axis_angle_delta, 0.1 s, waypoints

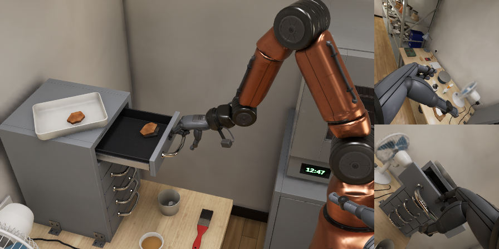R 288 -549 28, 32 -24 -91, 72 -56 40, 40, tips 13 2 105, 12 72 106, 5 36 62, -9 34 55. L 376 40 370, 36 -86 -36, -85 -47 26, 81, tips 13 10 103, 18 -89 104, 3 -89 105, -11 -90 102. Camera 688 247 817, -36 -69 -63, -88 47 -1

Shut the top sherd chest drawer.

right position: 2.7 -3.1 0.0; rotation: 0.62 0.66 0.43 2.6; gripper: 4.3; thumb: 0.0 -0.1 0.0; index: 0.1 0.6 -0.1; middle: 0.0 0.0 0.0; ring: 0.0 0.0 -0.2
left position: 0.2 -0.2 0.0; rotation: 0.55 0.83 0.07 0.1
